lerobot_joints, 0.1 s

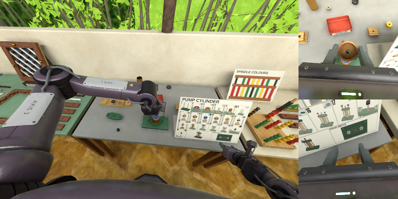R joints 62 102 -123 127 19 -34 -94, 368 -423 97, 68 -18 -71, -25 -97 0, 50. L joints 93 23 -100 111 -69 -45 -17, 530 0 239, 70 -12 -71, -17 -98 0, 48. Torso joints 819. Base. Camera 134 6 709, 67 7 -74, 10 -99 0
{"right_j1.pos": 61.9, "right_j2.pos": 101.7, "right_j3.pos": -122.7, "right_j4.pos": 126.5, "right_j5.pos": 18.6, "right_j6.pos": -34.1, "right_j7.pos": -93.9, "right_grip.pos": 45, "left_j1.pos": 92.8, "left_j2.pos": 22.6, "left_j3.pos": -100.4, "left_j4.pos": 111.1, "left_j5.pos": -68.7, "left_j6.pos": -44.8, "left_j7.pos": -16.8, "left_grip.pos": 44, "t1.pos": 819.0, "forward.pos": 0.0, "left.pos": 0.0, "turn_left.pos": 0.0}

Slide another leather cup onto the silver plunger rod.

{"right_j1.pos": 61.9, "right_j2.pos": 101.7, "right_j3.pos": -122.7, "right_j4.pos": 126.5, "right_j5.pos": 18.6, "right_j6.pos": -34.1, "right_j7.pos": -93.9, "right_grip.pos": 45, "left_j1.pos": 91.5, "left_j2.pos": 22.7, "left_j3.pos": -101.6, "left_j4.pos": 110.5, "left_j5.pos": -66.3, "left_j6.pos": -46.2, "left_j7.pos": -18.3, "left_grip.pos": 37, "t1.pos": 819.0, "forward.pos": 0.0, "left.pos": 0.0, "turn_left.pos": 0.0}
